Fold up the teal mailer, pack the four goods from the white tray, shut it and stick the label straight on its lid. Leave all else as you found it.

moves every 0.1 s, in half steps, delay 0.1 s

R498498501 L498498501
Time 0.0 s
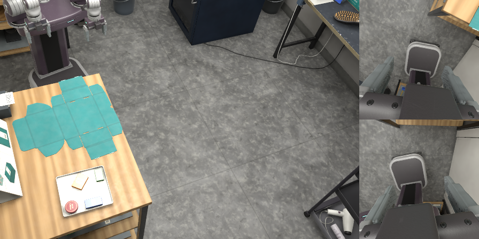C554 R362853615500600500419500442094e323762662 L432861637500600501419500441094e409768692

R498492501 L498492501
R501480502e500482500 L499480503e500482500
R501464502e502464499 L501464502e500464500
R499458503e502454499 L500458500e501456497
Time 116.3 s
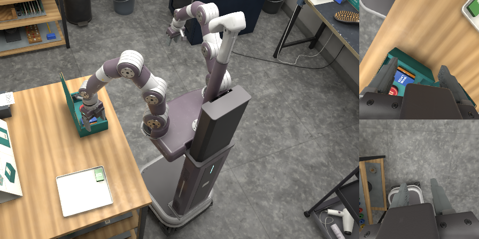C554 R537869650490599514579500562044e569768593 L452870492511599493445500416079e489759493

L532516391497440499497
L519526388497442499500
L512532388497442499500
L508534385497442499500
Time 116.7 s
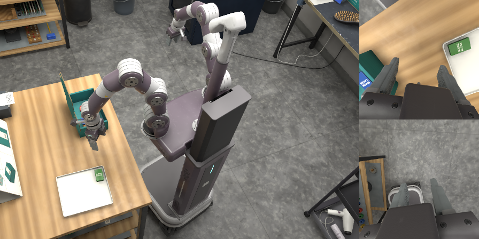C554 R537869650490599513579500562044e569768593 L456874472514599498479501402076e489760485

L508534385497442499500
L508534385497440499500
L507532393497444499500
L507520430497464499500
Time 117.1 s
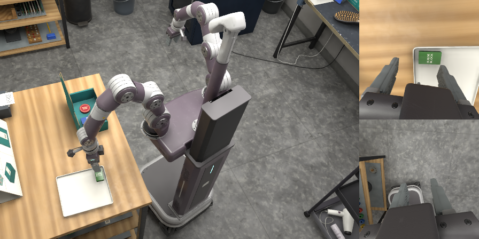C554 R537869650490599514579500562044e569768593 L457882447514599505526501403076e482768466

L504506472
hold
hold
L509530504499502503497
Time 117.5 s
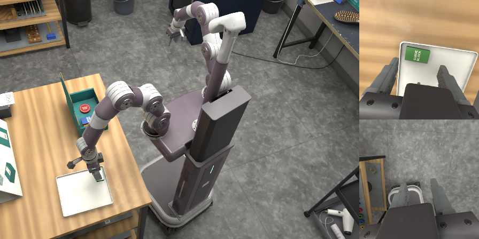C554 R537869650490599514579500562044e569768593 L457883443514599505532500405076e481769464

L515560505498502504500
L515564505
L509546504498502501497
L507532503
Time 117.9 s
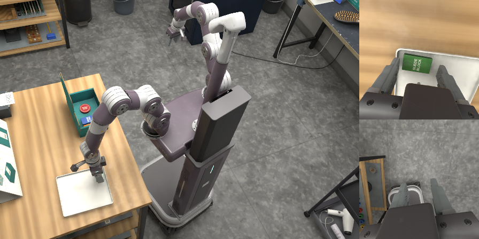C554 R537869649490599514579500562044e569768593 L460894444513599504531499405070e478774461

L507524503501500502497
L505514501
L503506498500500500497
hold
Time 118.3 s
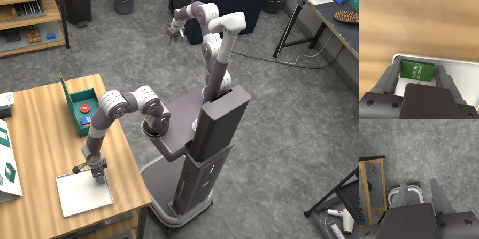C554 R537869649490599514579500562044e569768593 L460899445513599504530500405064e476778459

L500498500498500501497
hold
L503498501500500500497
hold
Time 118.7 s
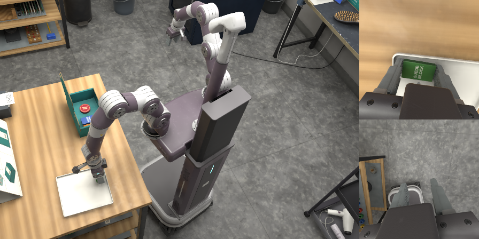C554 R537869650490599514579500562044e569768593 L460899445513599503530499405060e476778459

L502498499500500500497
hold
L502474499
L503432501
L503424501
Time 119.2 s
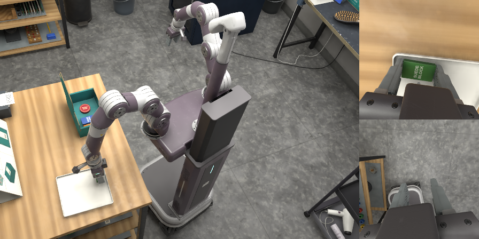C554 R537869649490599514579500562044e569768593 L460897445513599503530499405060e476776460

L503456501
L503488501
hold
hold
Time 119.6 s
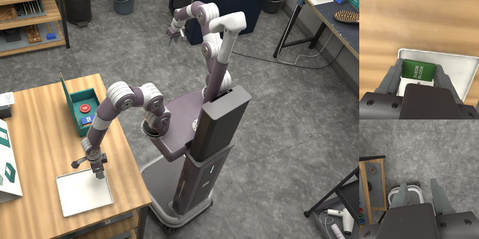C554 R538869650490599514579500562044e569768593 L460887445512599503530499405060e482770464

hold
L503480531500530500500
L501464563500558500500
L502456581500572500500
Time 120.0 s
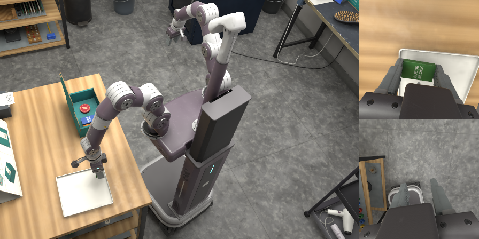C554 R537869649490599514579500562044e569768593 L460886447513599502523499403060e482769466

L502458581500572500500
L501458579502572499500
L499458580502572499500
L497460579502574499500
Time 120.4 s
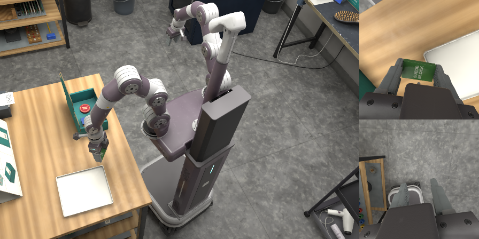C554 R537869650490599514579500562044e569768593 L460878463512599495472499404060e488762479

L494466579503574501500
L484474578503572501500
L475482578502572499500
L465492577502572499500
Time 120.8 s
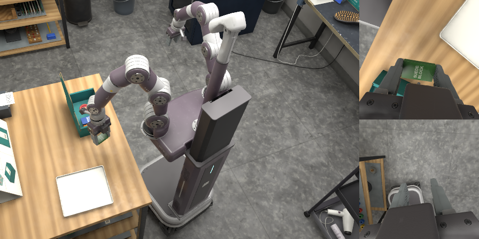C554 R537869650490599514579500562044e569768593 L458871479508599489428499431060e495758489

L461498578502572499500
L458500577502572499500
L458500577503574501500
L458500577503574501500
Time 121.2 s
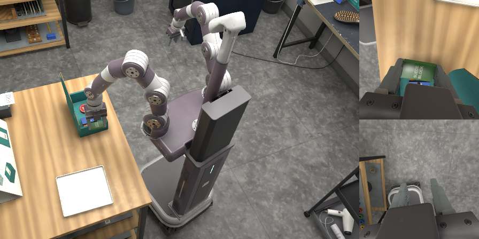C554 R537869650490599514579500562044e569768593 L449870498502599486402500482060e491759497

L459500579503572501500
L457500580502572499500
L457500580502574499500
L457500580503574501500
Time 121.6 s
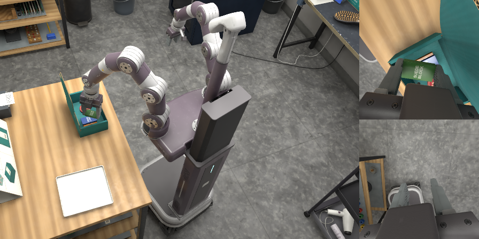C554 R537869650490599514579500562044e569768593 L440870514496599487406501534060e486762505

L457500580503572501500
L458502577501570502500
L462508572501568502500
L470530558503556501500
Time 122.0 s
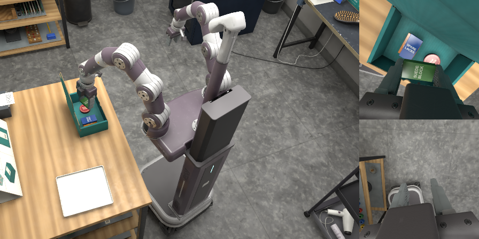C554 R537869650490599514579500562044e569768593 L432870528491599490430500572060e482765510

L478554544503540501500
L485576525501522502500
L495588510501510502500
L499584503
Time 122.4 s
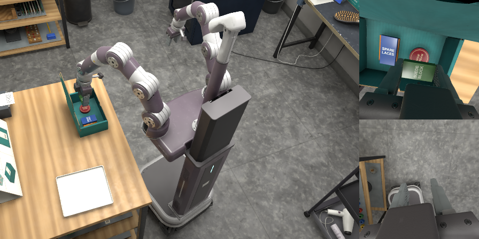C554 R537869650490599514579500562044e569768593 L427883538488599494456500590060e473775518

L502570499
L502540499
L502514499501500502513
hold
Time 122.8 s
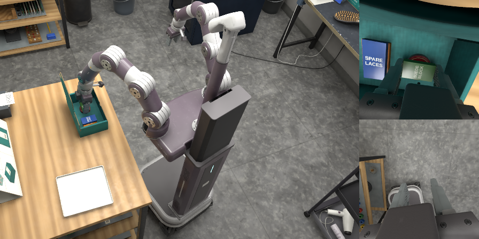C554 R537869650490599514579500562044e569768593 L427895538488599495456500590060e469781521

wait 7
L501498497
hold
hold
hold
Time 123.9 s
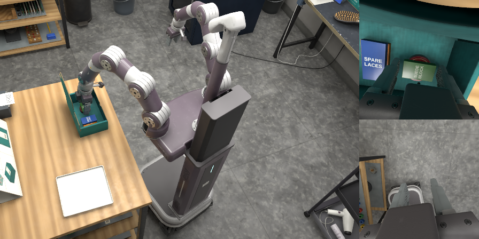C554 R537869650490599514579500562044e569768593 L427895538488599495456499590073e469781521

L502462499
L502424499
L502402499500502500500
L504406500499508498500
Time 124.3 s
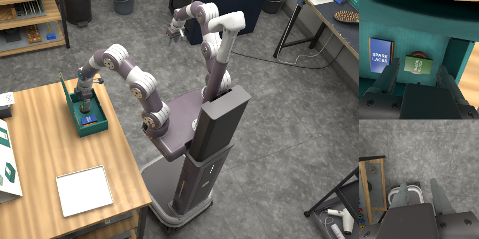C554 R537869650490599514579500562044e569768593 L427883538487599495457499590073e474774517

L507422503500520500500
L509442506500532500500
L512466509500546500500
L514484512500558500500
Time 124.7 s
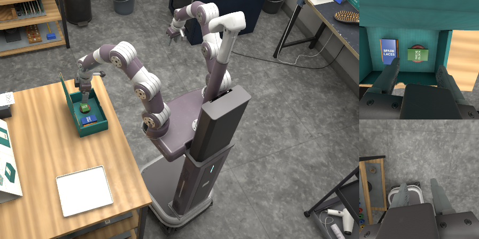C554 R537869650490599514579500562044e569768593 L428871539487599497473499596073e480768514

L517494513499564503500
L517496513499566503500
L519496512501566502500
L517496513501566502500
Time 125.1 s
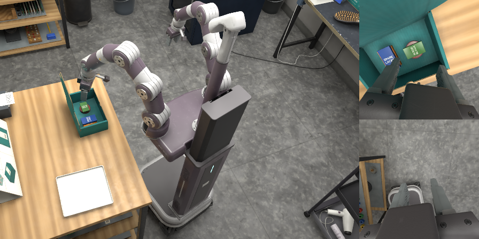C554 R537869650490599514579500562044e569768593 L432870543486599505525499597073e483765513

L519498512501566502500
L519498512498566501500
L519496512498566501500
L519496512501562502500
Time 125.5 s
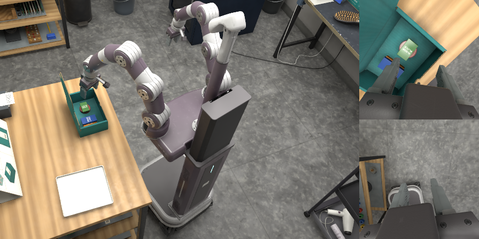C554 R537869650490599514579500562044e569768593 L435870545488599510562500578073e484764512

L513498506501540502500
hold
hold
hold
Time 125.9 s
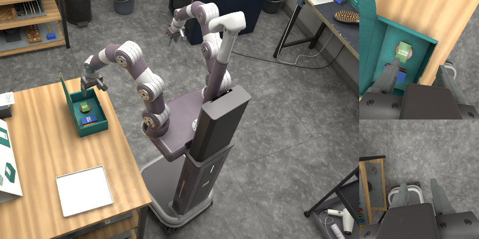C554 R537869650490599514579500562044e569768593 L437870546490599513579500562073e485764512

R502494499 L500494500e497494502
R502482499e498486501 L500482500e495480503
R502468499e500470500 L502466499e495466503
R501454497e502460499 L501454497e500458500
R501442497e502452496 L501442497e503452498
